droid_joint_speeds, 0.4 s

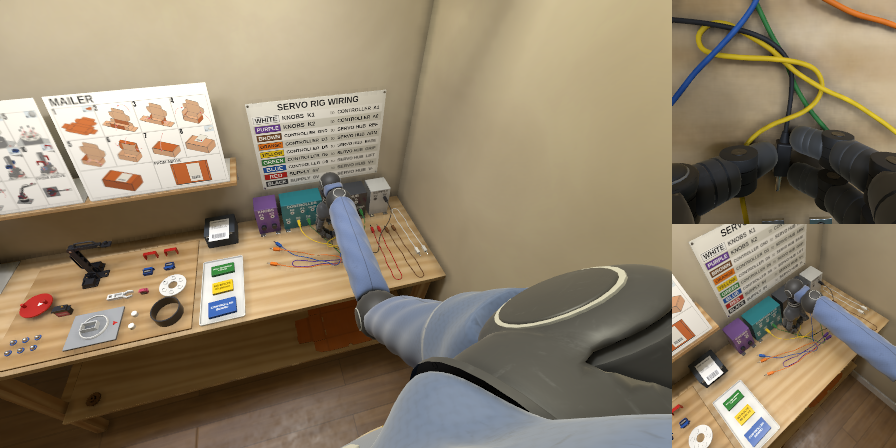R joints 28 9 18 67 -6 -97 -79, 858 -512 21, 0 0 -100, 43 90 0, 8, tips 0 -16 175, 15 14 177, -15 14 177. Torso joints 926. Base. Head -34 45. Camera 124 -51 944, 59 -39 -71, -55 -83 0

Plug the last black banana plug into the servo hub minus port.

[0.03, -0.01, 0.03, 0.24, -0.03, -0.26, 0.01, 1.00, 0.000, 0.005, 0.000, 0.000, -0.005, 0.000, 0.000, -0.005, 0.000, 0.000, 0.000, 0.000, 0.000, 0.00, 0.00]
